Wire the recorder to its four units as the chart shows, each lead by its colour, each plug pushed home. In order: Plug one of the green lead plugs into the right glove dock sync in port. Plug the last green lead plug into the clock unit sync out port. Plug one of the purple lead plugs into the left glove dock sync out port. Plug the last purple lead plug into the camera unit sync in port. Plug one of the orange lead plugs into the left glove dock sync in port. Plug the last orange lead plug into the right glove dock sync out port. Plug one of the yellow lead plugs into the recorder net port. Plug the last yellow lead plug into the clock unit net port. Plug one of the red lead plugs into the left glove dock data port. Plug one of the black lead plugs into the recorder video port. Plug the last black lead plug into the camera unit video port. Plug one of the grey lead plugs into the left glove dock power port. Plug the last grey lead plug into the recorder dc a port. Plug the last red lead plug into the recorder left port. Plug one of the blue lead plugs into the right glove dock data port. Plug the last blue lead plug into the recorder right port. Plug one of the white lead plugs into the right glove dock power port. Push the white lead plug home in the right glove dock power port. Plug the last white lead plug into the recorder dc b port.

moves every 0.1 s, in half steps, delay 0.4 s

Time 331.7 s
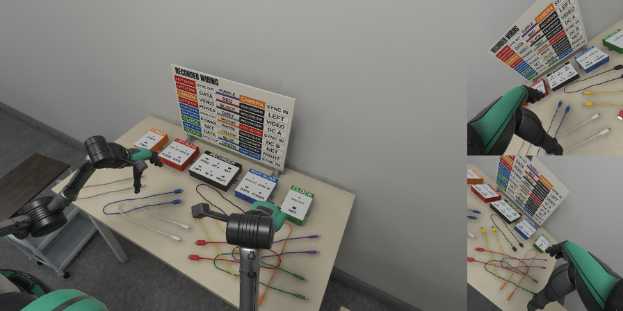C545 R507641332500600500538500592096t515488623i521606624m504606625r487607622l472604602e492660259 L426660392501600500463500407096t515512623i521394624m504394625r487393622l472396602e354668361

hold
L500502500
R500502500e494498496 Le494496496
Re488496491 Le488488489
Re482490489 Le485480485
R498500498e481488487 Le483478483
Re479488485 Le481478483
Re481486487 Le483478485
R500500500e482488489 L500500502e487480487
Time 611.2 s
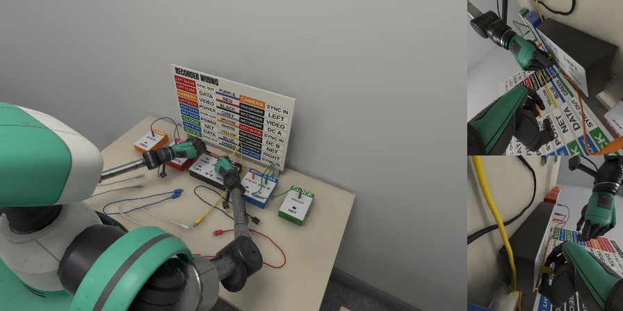C545 R490713455539548579413491548004t515534606i518559608m507545563r490543555l478542551e496664327 L454692469537507593407500537009t518470606i518435608m506457574r490460566l479461560e348670386

Rt500499500i500501500 L466446505486500505500
R500498500t500499500 L472460503488500503500
R496490494500500498500t500498500i500502500 L484476501
R489482487500500500500t500497500i500503500e530484491 L494490502498500502500
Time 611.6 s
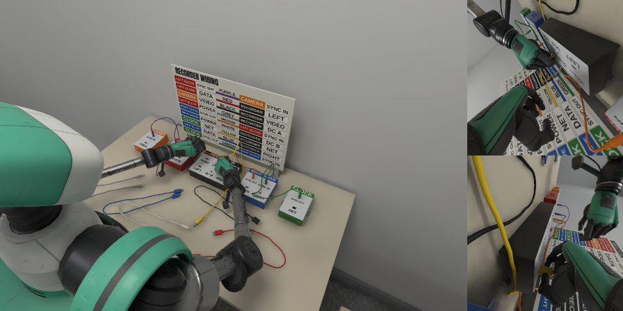C545 R490713455539548579413491548004t515533606i518559608m507545563r490543555l478542551e497664327 L452687470537511592407500537009t518470606i518435608m506457574r490460566l479461560e343666389

R489476483500502500500t500494500i499507499m500499502r500499501l500499501e511510476 L500498498
R489476481498502500500t501494501i499506500m500499505r500499502e487532465
R489464479494508500500t501497500m500499506r500499505l501498505e462552460
R487448479492518502500t502500500i500501500m500500506r500499504l501499504
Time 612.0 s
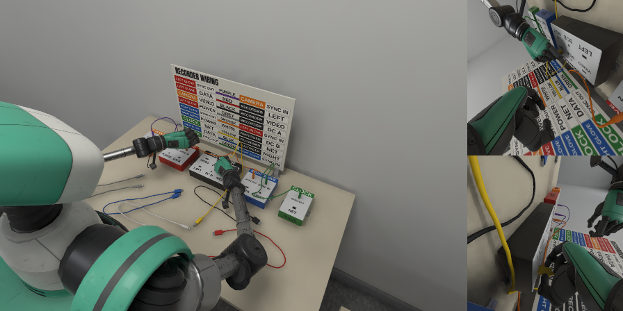C545 R489712454539548579413492548006t515532607i518561608m507545563r490543555l478542551e499662327 L448682470536517592407500537009t518470606i518435608m506457574r490460566l479461560e337660393

R493442476488526503500m500500506r500498507l501498504
R493436472484528505500m499500505r500500504l501498503e457530484
R484428463473530513500r500501503l501499503e488506497
R476428453467530521500r500500502l500500502e506492510
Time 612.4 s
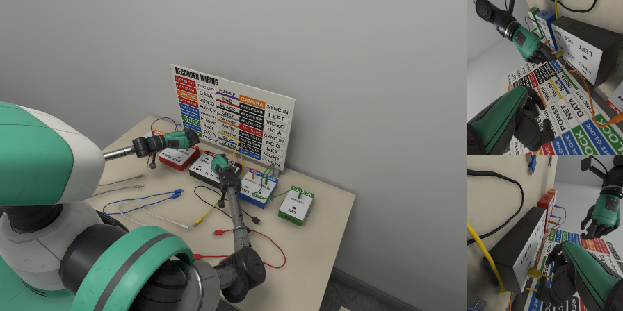C545 R486704449543551574416493553014t516526607i517567608m507544569r490542560l479540555e494670319 L448682470536517591407500537009t518470606i518435608m506457574r490460566l479461560e337659393

R470434447463526528500m500500501e517482519
R466446442461520532500l500501501
R468452445460516534500r500499501
R474464455469512529500e507484520
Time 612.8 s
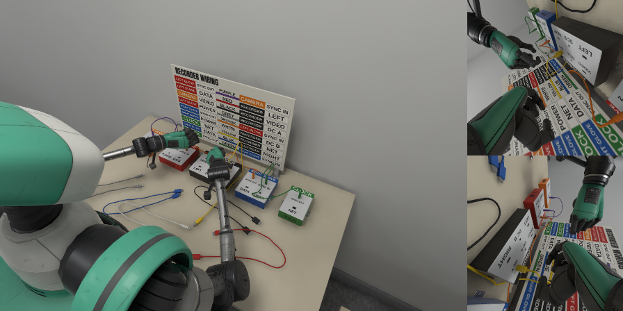C545 R483691441551566555429496570014t517527607i517567608m506544573r490541564l479538558e490674317 L448682470536517591407500537009t518470606i518435608m506457574r490460566l479461560e337659393

R483480477483506515500l500500501e511486515 L500500500
hold
hold
R498498500
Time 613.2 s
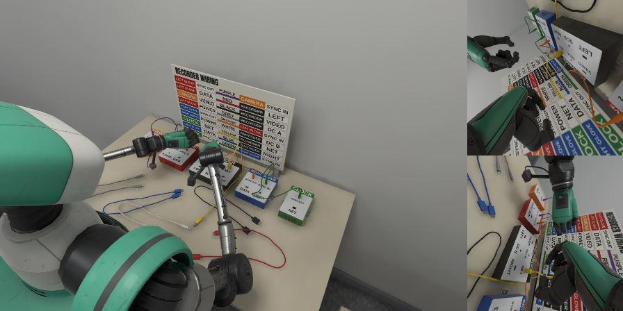C545 R478683431540585533438499579014t517527607i517567608m506544574r490540566l479539559e491671320 L448682470536517591407500537009t518470606i518435608m506457574r490460566l479461560e337659393

R494506490494498508500t500499500i500501500
R489520470479492525500
R486532451468488537500
R484534443464488542500t500499500
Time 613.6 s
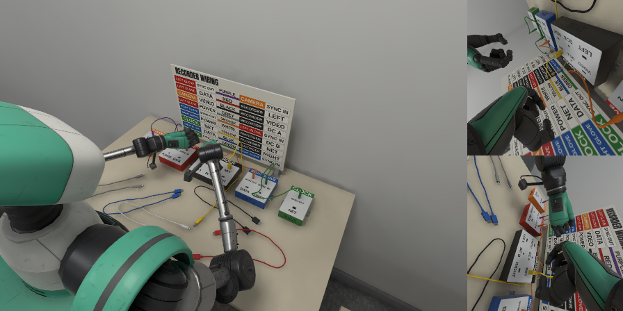C545 R476682429538588529440500580014t517527607i517567608m506544574r490540566l479539560e492670322 L448682470536517591407500537009t518470606i518435608m506457574r490460566l479461560e337659393

R483536441460488542500
R482538443458486542500
R480544443458486542500
R480552443458486540500e498502496
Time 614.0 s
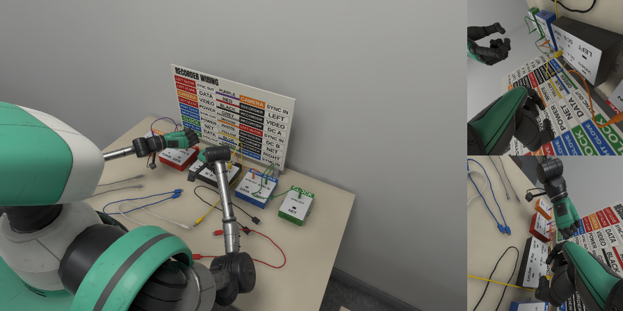C545 R473686422520597517435500576015t517526607i517568608m506544574r490540566l479539560e493670321 L448682470536517591407500537009t518470606i518435608m506457574r490460566l479461560e337659393

R482566447460488536500e504500494
R486586453465490530500
R488598461471492525500
R489594474479494517500e492502504
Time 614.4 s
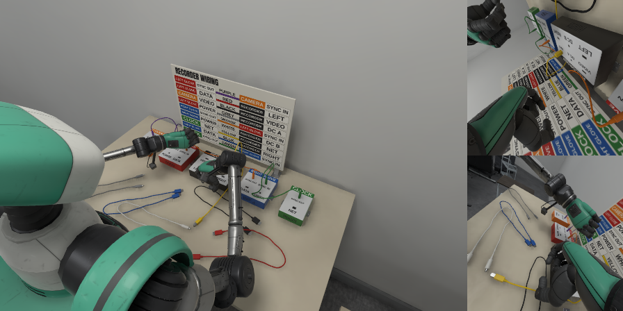C545 R467697407486598486428500569015t517526607i517568608m506544574r490540566l479539560e492671319 L448682470536517591407500537009t518470606i518435608m506457574r490460566l479461560e337659393

R493570484488496509500e504496506
R500536492e506494502
Re502498500
hold
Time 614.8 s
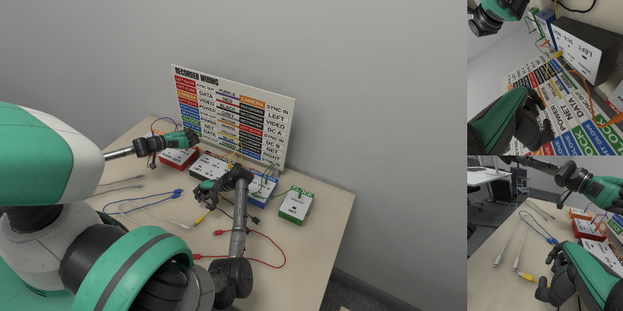C545 R464714399470589465424500564015t517526607i517568608m506544574r490540566l479539560e491672319 L448682470536517591407500537009t518470606i518435608m506457574r490460566l479461560e337659393

hold
R503494482517500487500t499495500i499505500
R506490464533502473500t498491500i498510500
R506488450544502466500t497486508i498515508
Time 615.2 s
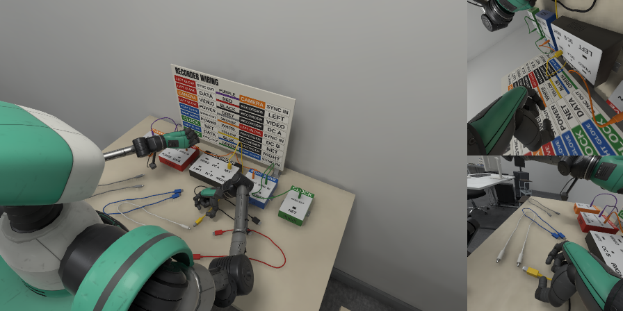C545 R464719397469587463423500564015t517526607i517568608m506544574r490540566l479539560e491671320 L448682470536517591407500537009t518470606i518435608m506457574r490460566l479461560e337659393

R506490450543500468500t499487512i499513512
R504502458535500472500
R501514470527500479500t500495504i500503504
R501520484515500489500t499498501
